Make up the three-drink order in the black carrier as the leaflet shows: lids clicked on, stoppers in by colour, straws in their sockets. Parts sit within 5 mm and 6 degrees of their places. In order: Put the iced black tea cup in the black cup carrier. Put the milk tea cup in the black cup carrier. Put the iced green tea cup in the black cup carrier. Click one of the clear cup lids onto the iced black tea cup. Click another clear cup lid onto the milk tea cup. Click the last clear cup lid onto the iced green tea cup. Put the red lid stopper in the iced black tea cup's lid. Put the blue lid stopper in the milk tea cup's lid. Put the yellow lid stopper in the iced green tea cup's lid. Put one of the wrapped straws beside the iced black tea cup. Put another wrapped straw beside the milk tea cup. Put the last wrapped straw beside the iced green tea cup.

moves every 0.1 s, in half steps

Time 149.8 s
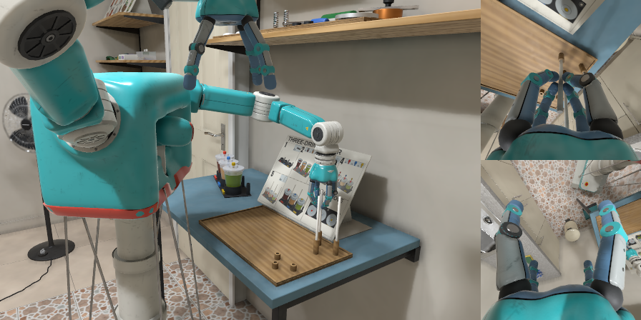C515 R496508382500600500561501579126t500427623i572500623m500572623r428500623e451488339 L562604506500600500597500523009t500511623i513500623m500488624r488500624e521538566

Lt500491495i487500493m500514492r514500492
Lt500499500i497500500m500502500r502500500
Lt500496498i495500498m500506497r506500497
Lt500489494i486500492m500515491r515500491
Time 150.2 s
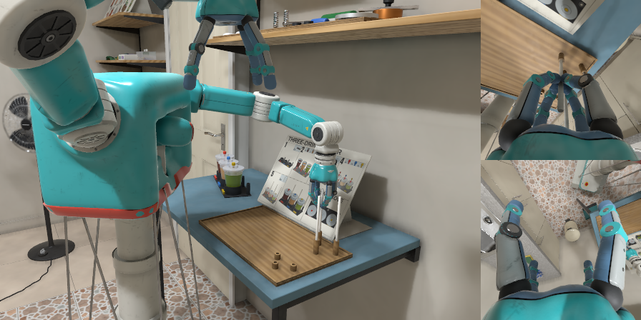C515 R496508382500600500561501579126t500427623i572500623m500572623r428500623e451488339 L562604506500600500597500524005t500509623i509500623m500492623r491500623e521538566

Lt500483489i478500484m500524483r523500483
Lt500486491i481500487m500521486r520500486
L498488500t500480486i473500479m500528477r528500478
L498472500t500475480i467500470m500534468r534500469
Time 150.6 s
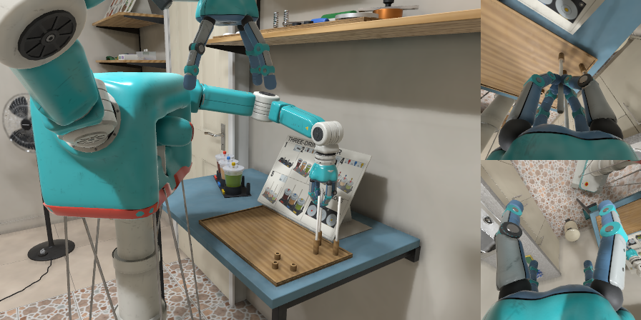C515 R497508382500600500561501579126t500427623i572500623m500572623r428500623e451488339 L562603506500600500597500523001t500508622i508500621m500493622r493500622e521537566

L500456500t500474479i466500468m500535466r534500467
L500444500t500474478i466500467m500535465r534500466
L496448502m500535464r535500466
L493460509500498500500
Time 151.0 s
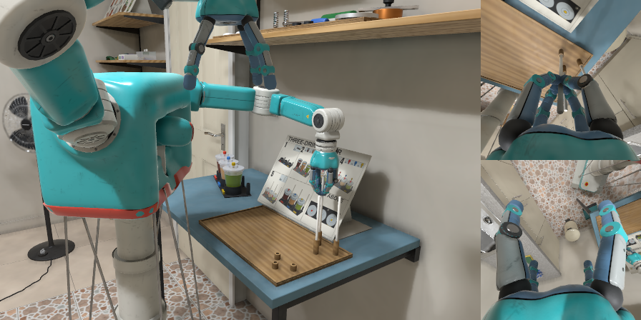C515 R496508382500600500561501579126t500427623i572500623m500572623r428500623e451488339 L562593506500600500597500524000t500507621i507500621m500493622r494500621e521532567

L484472524500496500500
L472478543500494500500
L458480565500490500500
L450480582500488500500
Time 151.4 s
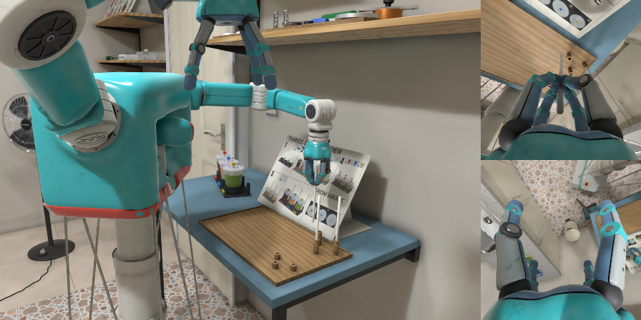C515 R497508382499600500561501579126t500427623i572500623m500572623r428500623e451488339 L558589513500600500596500527000t500507621i508500621m500493622r494500621e517529578

L447480590500488500500
L445480592502486502500
L445480594502486502500
L447480594500486500500
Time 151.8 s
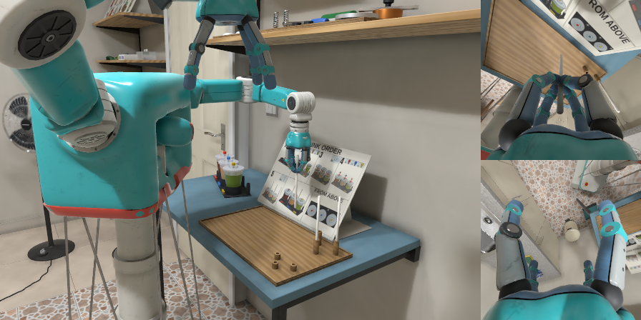C515 R497508382499600500561501579126t500427623i572500623m500572623r428500623e451488339 L545585535500600501592500538000t500507621i508500621m500493622r494500621e505524597

L450482596500486500500
L450482596500486502500
L452482595500486502500
L452482595500486500500
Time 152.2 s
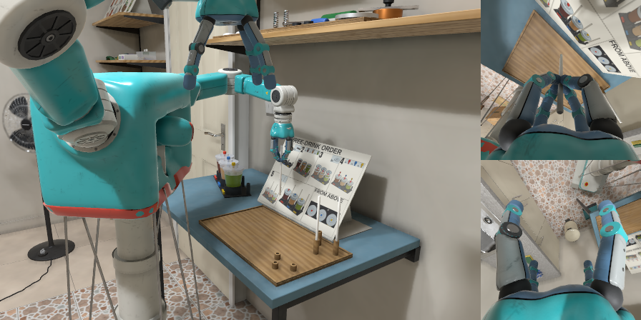C515 R496508382499600500561501579126t500427623i572500623m500572623r428500623e451488339 L535581556500600500588500548000t500507621i508500621m500493622r494500621e487518611

L454482597500488500500
L454482597500488500500
L456482597500486500500
L458480597500486500500
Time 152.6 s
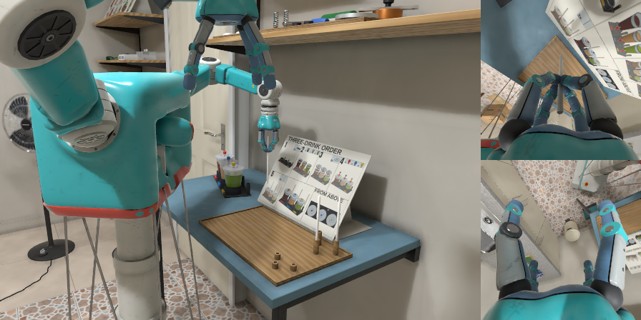C515 R496508382499600500561501579126t500427623i572500623m500572623r428500623e451488339 L525578578500600500583500556000t500507621i508500621m500493622r494500621e466508619

L460480599500486500500
L460482601500486500500i465500466r534500467
L462482600502486500500
L462482600502486500500
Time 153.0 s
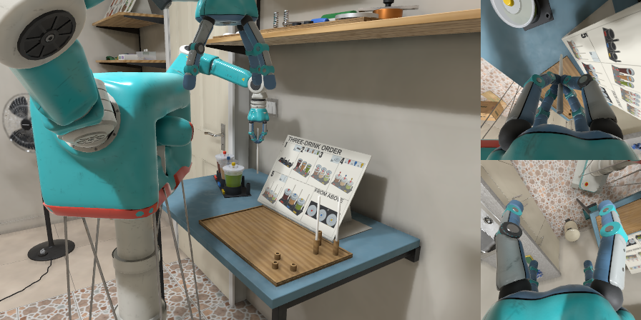C515 R496508382500600500561501579126t500427623i572500623m500572623r428500623e451488339 L517575600500600500576500565000t500507621i508500621m500493622r494500621e450498618

L464482600500486500500e449476491
L466482602500486500500
L466482602500486500500
L466484602500486500500
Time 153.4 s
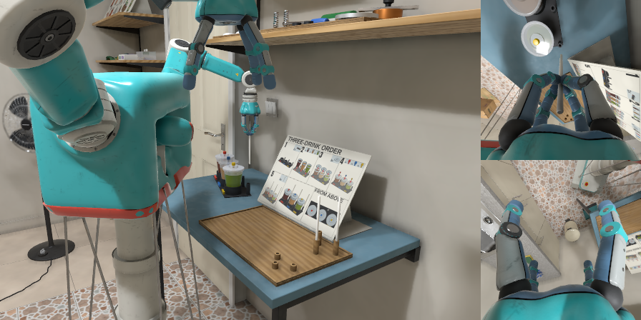C515 R496508382500600500561501579126t500427623i572500623m500572623r428500623e451488339 L509571622500600500569500572000t500507621i508500621m500493622r494500621e441493616

L468486602502486498500
L471490604502486500500
L471498606500486500500
L472506603500488500500
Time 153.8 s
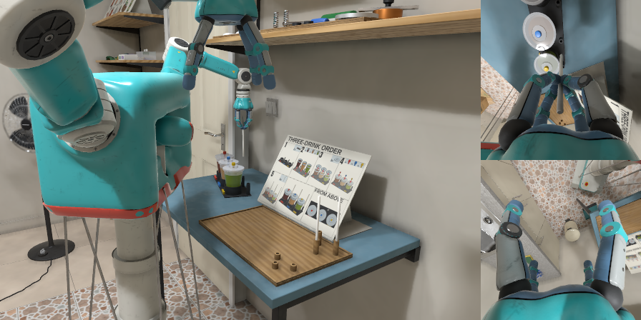C515 R496508382500600500561501579126t500427623i572500623m500572623r428500623e451488338 L503570645500600500561500579000t500507621i508500621m500493622r494500621e440493616

L474518601502488500500
L478534595502488500500
L482550578502490498500
L488564556502492498500
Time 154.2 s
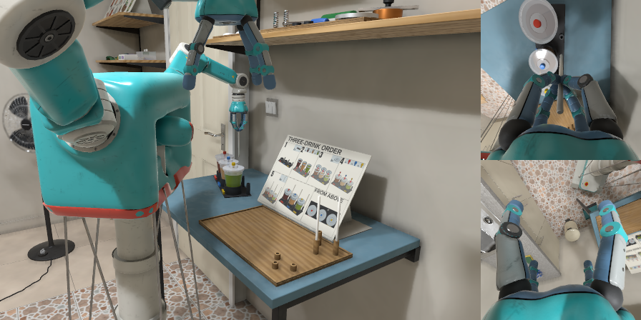C515 R496508382500600500561501579126t500427623i572500623m500572623r428500623e451488338 L498578665500600500554500584000t500507621i508500621m500493622r494500621e447499619

L493564533
L497550514
L498530504
L500512498500498500500
